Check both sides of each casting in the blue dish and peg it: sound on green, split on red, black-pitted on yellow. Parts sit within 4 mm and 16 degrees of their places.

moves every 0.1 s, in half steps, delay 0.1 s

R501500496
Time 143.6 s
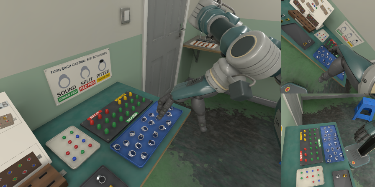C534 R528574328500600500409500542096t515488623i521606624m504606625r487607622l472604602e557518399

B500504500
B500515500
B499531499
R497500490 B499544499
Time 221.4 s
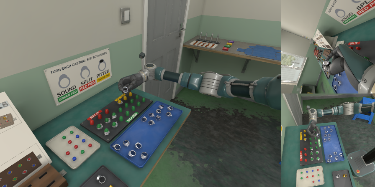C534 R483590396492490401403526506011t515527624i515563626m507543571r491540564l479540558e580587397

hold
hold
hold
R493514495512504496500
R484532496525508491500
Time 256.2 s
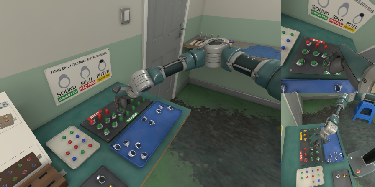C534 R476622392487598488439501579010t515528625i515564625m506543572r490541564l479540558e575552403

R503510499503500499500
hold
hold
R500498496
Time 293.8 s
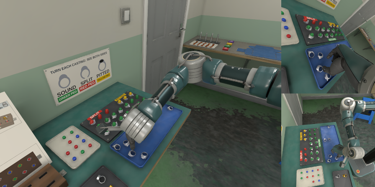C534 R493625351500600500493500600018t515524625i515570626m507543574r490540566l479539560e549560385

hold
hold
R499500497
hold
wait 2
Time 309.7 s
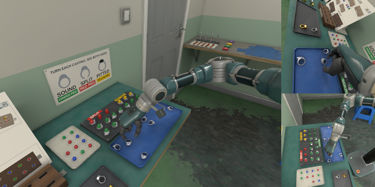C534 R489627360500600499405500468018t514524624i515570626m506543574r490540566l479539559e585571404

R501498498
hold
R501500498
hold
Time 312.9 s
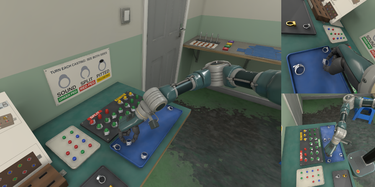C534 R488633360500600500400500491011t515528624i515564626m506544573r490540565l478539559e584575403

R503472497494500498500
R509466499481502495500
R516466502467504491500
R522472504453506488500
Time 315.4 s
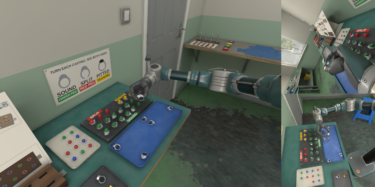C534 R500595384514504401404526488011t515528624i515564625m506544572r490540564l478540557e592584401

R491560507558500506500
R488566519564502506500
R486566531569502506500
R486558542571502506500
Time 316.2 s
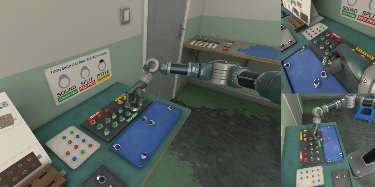C534 R494621401509582444402518510011t515528624i515564625m506544572r490540564l478540557e592576404

R482504579571502506500
R481496581568500507500
R483492577564500508500
R487496566552502505500
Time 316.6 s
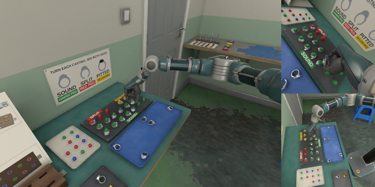C534 R489623420505599490402507517011t515528624i515564625m506544572r490540564l478540557e592571405

R492502548539502505500
R495508524523500502500
R500512504
R501510498
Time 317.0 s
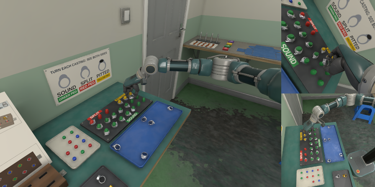C534 R488623430503599514402500518011t515528624i515564625m506544572r490540564l478540557e591570406

hold
R501498496
hold
R501498496
R501504496
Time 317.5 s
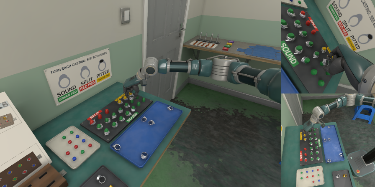C534 R488624430503599514402500518011t515528624i515564625m506544572r490540564l478540557e591571405

R502508494
R504514495
R503518497
R501520498
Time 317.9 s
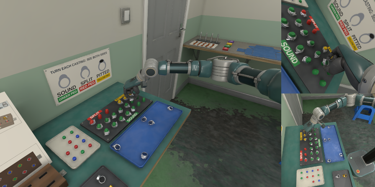C534 R488627430503599514402500518011t515528624i515564625m506544572r490540564l478540557e592572405

R500516496
R501512496
R501508496
hold
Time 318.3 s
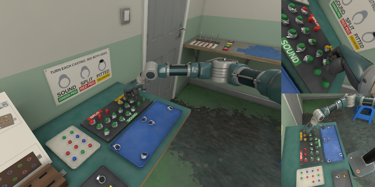C534 R488630430503599514402500518011t515528624i515564625m506544572r490540564l478540557e591573405

hold
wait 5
R501496496t500501500i500499500
R501494496t500501500i500499500
R501490496t500499500i500501500
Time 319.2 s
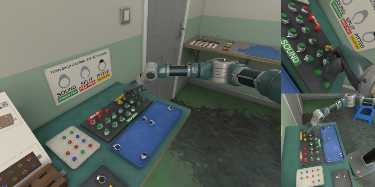C534 R488631430503599514402500518011t515528624i515564625m506544572r490540564l478540557e591573405

R501486498t500498500i500502500
R501476498t500497500i500503500
R503466493t500497500i500504500
R505462472500498500500i500504500m500500501r500500501l500500501e509482506
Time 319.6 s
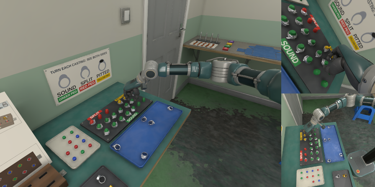C534 R488628430503599514402500518014t515526624i515566626m506544572r490540564l478540557e592573405

R508468447498496499500m500500502r500500502
R512480421496492499500
R514492398496490500500l501500501
R515498386496490500500m500500501
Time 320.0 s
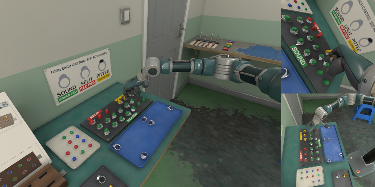C534 R489622420502599513401500515018t515524624i515570626m506544573r490540566l478540558e594570406

R517500380494488500500
R516500377494488500500l500499501
R515500379494488500500e498504499
R516500377494488500500e490504498
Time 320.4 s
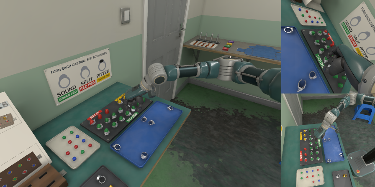C534 R492622396501600509400500507018t515524624i515570626m506543574r490540566l479540559e597571406

R516498377494488500500
R518500378494488500500
R517500380494488500500
R516506384494488500500
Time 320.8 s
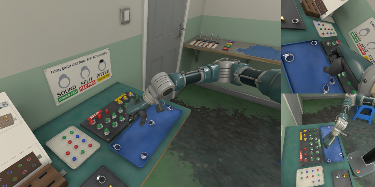C534 R495622370500600505400500499018t515524624i515570626m506543574r490540566l479539560e594573405

R515514392494490500500
R512516410494492500500
R509514433496494499500
R506510462498496499500
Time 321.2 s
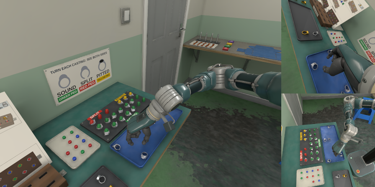C534 R498624348500600501400500491018t515524624i515570626m506543574r490540566l479539560e587579402

hold
hold
hold
hold
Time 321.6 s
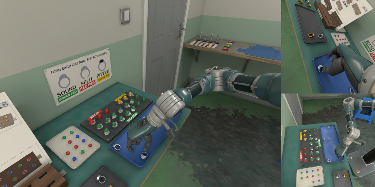C534 R499626343500600500401500489018t515524624i515570626m506543574r490540566l479539560e585581401

hold
R499500497
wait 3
R502512501e504496501
R502524501
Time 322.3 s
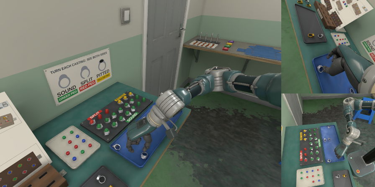C534 R498626343500600500401500489018t515524624i515570626m506543574r490540566l479539560e585581401

R502528501
R503528499
R501522498
R499514497
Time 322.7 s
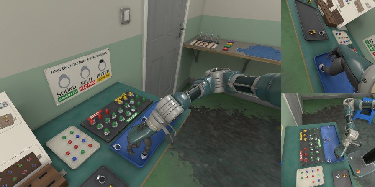C534 R499632344500600500401500489018t515524624i515570626m506543574r490540566l479539560e586582401

R494506504
R491502512
R489498517
R490496515
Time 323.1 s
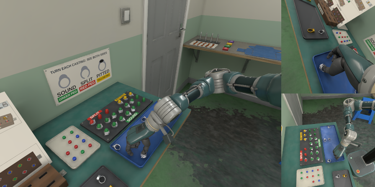C534 R497633346500600500401500489018t515524624i515570626m506543574r490540566l479539560e586583400

R493490508
R498482499
R501476496
R508474497
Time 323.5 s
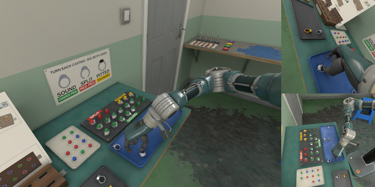C534 R496631347500600500401500489018t515524624i515570626m506543574r490540566l479539560e586582401

R527476498
R543482500
R534490501
hold
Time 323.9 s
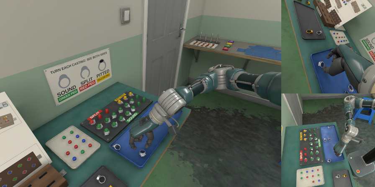C534 R502627348500600500401500490018t515524624i515570626m506543574r490540566l479539560e590579403

R501500496
hold
R501502496
R502510494500506500500
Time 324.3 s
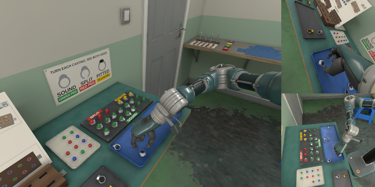C534 R502627348500600500401500490018t515524624i515570626m506543574r490540566l479539560e591579403

R504522491500512500500
R503528493502510501500
R501526496502506501500
R501520498
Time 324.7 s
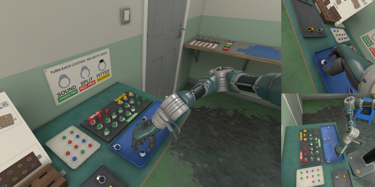C534 R503631347500600500400500496018t515524624i515570626m506543574r490540566l479539560e591582402

R501514498
hold
hold
hold
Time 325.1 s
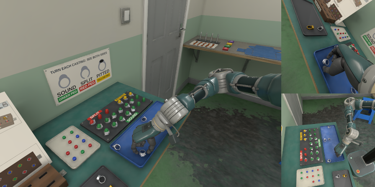C534 R503634347500600500400500496018t515524624i515570626m506543574r490540566l479539560e591583401

Rt500505500i499495500
hold
Ri500494500
Rt500504500i501493500
Rt500504500i501493500
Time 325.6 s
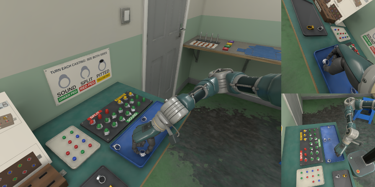C534 R503634347500600500400500496011t515529624i515566626m506543574r490540566l479539560e591583401

Rt500500499i500496499
Rt500501499i500496498m500500499r500500499l500500499
Rm500500498r500500498l500501498
R501494498
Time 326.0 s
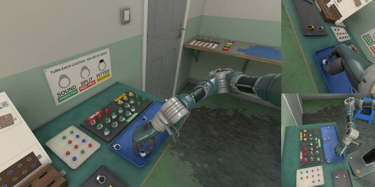C534 R503634347500600500400500496011t515528624i515564626m506544574r490540565l479539559e591583401

R499484497m500500498
R501472498492502499500
R504466500479504498500e516474513
R507466505467506496500e532472517
